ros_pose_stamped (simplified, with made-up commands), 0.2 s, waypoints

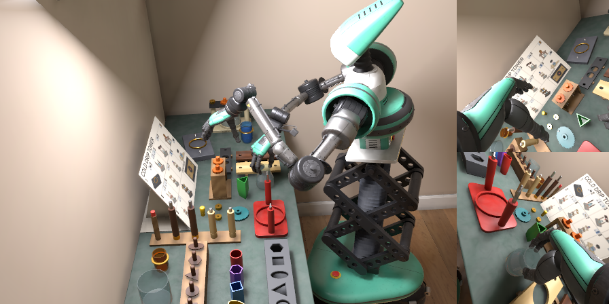R 377 214 87, 0 -1 -100, 49 87 -1, 43, tips 15 18 124, 24 76 125, 6 77 125, -9 40 58, -21 40 53. L 471 371 308, 0 0 -100, -100 0 0, 96, tips 15 12 123, 21 -106 124, 4 -106 125, -12 -107 122, -28 -104 102. Base. Camera -214 1724 1226, 37 -75 -54, -91 -40 -8
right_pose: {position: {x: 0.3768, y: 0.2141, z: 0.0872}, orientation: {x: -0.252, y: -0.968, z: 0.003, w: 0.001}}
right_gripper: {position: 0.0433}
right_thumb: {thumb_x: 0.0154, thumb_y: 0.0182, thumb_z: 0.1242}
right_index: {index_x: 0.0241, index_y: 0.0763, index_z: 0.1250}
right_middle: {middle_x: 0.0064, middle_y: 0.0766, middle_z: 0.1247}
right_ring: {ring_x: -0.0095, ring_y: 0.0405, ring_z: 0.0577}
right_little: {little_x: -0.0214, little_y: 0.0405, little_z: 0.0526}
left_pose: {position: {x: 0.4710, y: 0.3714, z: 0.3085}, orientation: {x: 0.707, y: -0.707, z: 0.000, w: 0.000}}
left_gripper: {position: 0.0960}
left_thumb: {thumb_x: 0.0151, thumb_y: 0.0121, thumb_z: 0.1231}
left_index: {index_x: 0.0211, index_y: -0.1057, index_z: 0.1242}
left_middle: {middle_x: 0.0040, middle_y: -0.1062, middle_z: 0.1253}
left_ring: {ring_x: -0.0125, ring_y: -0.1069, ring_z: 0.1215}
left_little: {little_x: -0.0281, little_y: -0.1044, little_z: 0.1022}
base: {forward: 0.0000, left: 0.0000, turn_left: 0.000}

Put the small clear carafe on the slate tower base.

right_pose: {position: {x: 0.3794, y: 0.1440, z: 0.1739}, orientation: {x: -0.358, y: -0.934, z: 0.000, w: 0.000}}
right_gripper: {position: 0.0284}
right_thumb: {thumb_x: 0.0162, thumb_y: 0.0336, thumb_z: 0.1211}
right_index: {index_x: 0.0233, index_y: 0.0683, index_z: 0.1235}
right_middle: {middle_x: 0.0063, middle_y: 0.0677, middle_z: 0.1227}
right_ring: {ring_x: -0.0103, ring_y: 0.0425, ring_z: 0.0560}
right_little: {little_x: -0.0211, little_y: 0.0406, little_z: 0.0523}
left_pose: {position: {x: 0.4703, y: 0.3713, z: 0.3091}, orientation: {x: 0.707, y: -0.707, z: 0.000, w: 0.000}}
